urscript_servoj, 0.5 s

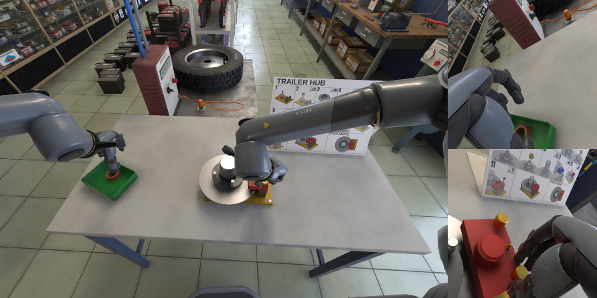R joints 92 55 -102 117 -115 90 -40, 440 -145 964, -2 1 -100, 58 -82 -2, 23, tips 17 27 123, 25 67 124, 6 66 125, -13 40 67. L joints 111 101 -122 124 -119 49 -109, 490 304 1037, 1 0 -100, -97 -26 -1, 29, tips 18 -16 108, 27 -78 109, 6 -44 75, -13 -40 66. Torso joints 729. Head -2 49. Camera 128 -3 1481, 66 -2 -75, -4 -100 0
servoj([1.6043, 0.9572, -1.7785, 2.0493, -2.0127, 1.5629, -0.7053]) # right
rq_move(193) # right
set_thumb([0.017, 0.027, 0.123]) # right
set_index([0.025, 0.067, 0.124]) # right
set_middle([0.006, 0.066, 0.125]) # right
set_ring([-0.013, 0.040, 0.067]) # right
servoj([1.9292, 1.7667, -2.1333, 2.1635, -2.0820, 0.8629, -1.8962]) # left
rq_move(178) # left
set_thumb([0.018, -0.016, 0.108]) # left
set_index([0.027, -0.078, 0.109]) # left
set_middle([0.006, -0.044, 0.075]) # left
set_ring([-0.013, -0.040, 0.066]) # left
set_torso([0.729])
set_head([-0.0375, 0.8509])

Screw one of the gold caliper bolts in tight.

rq_move(218) # right
set_thumb([0.017, 0.029, 0.124]) # right
set_index([0.025, 0.061, 0.125]) # right
set_middle([0.006, 0.058, 0.125]) # right
set_thumb([0.018, -0.015, 0.108]) # left
